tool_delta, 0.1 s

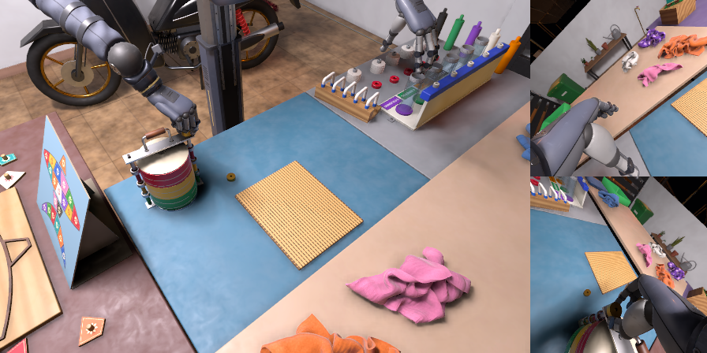R -207 590 663, 0 100 0, 96 0 -29, 13, tips 16 27 125, 15 64 125, 7 45 69, -10 42 62, -22 41 56. L 341 425 747, 0 100 0, -56 0 83, 96, tips 15 12 123, 21 -106 124, 4 -106 125, -13 -107 122, -28 -104 102. Base. Camera 818, 1 76 65, 100 -1 0

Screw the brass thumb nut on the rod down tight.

R501500500500500500506t500496499i500506500m500500499r500500499l500500500 L500500500 B500500500
